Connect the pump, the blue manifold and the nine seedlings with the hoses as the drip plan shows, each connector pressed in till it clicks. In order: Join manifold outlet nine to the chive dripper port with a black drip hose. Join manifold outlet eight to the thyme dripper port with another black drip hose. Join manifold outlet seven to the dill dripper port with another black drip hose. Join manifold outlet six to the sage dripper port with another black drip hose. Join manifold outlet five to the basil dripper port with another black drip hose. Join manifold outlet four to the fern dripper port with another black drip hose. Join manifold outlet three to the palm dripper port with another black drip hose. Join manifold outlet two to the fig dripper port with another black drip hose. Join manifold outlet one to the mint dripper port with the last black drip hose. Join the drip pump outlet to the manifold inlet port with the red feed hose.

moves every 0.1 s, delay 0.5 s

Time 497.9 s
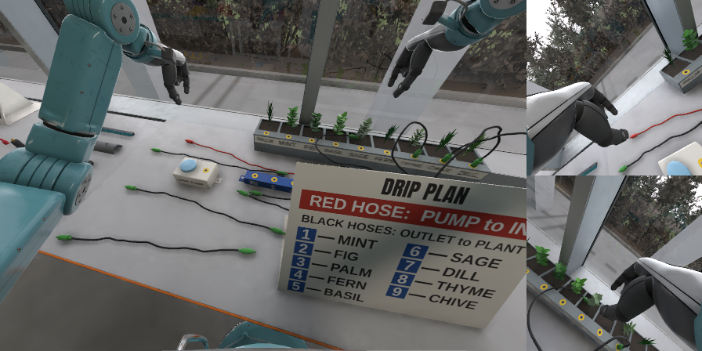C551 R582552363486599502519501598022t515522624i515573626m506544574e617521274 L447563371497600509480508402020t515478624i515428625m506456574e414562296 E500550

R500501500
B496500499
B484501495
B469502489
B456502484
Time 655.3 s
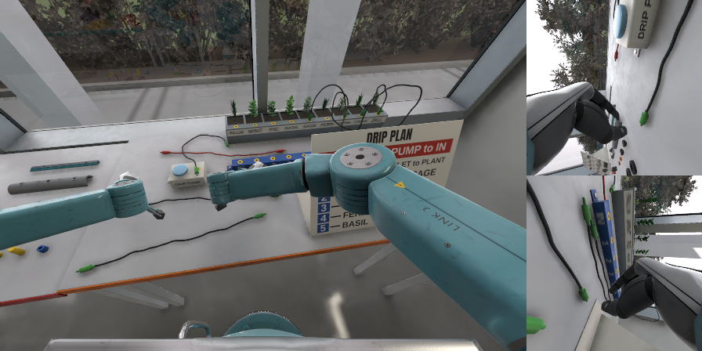C551 R509624342571571506499493600010t515529625i516564626m506543574e541562299 L392624332430571496514508401010t515471624i515435626m506456574e377563264 E500550

hold
hold
R501500500 L501500500
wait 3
R501511500 L499512500500497500500
R502522499500499500500e499519492 L499523499500494500500
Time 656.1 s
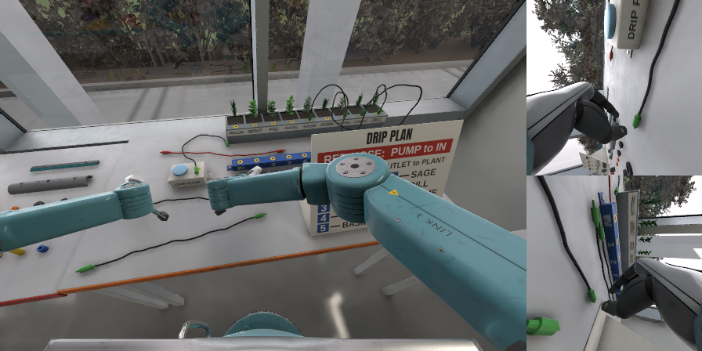C551 R508627342570571506499492600010t515529625i516564626m506543574e540566297 L392627332429571495514508401010t515471624i515435626m506456574e378565266 E500550

R502524499e500523489 L499524499
R501518500e499519490 L500517499500498500500
R500510500e499513493 L500510499
R500506500e500508496 L500506500
Re500504498
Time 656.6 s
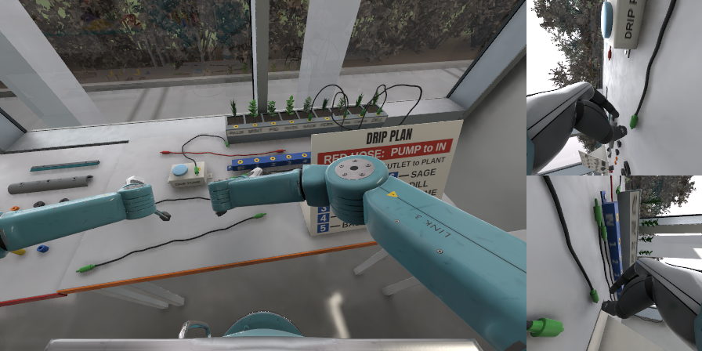C551 R509630342570571506499492600010t515529625i516564626m506543574e540566297 L392630332430571493517508402010t515471624i515435626m506456574e379566267 E500550

Rt503499500 Lt503500500
hold
Rt503504500i500496500 Lt504497500i500503500
Rt503505500i500494500 Lt503496501i500505500
Ri500494500 Li500505500
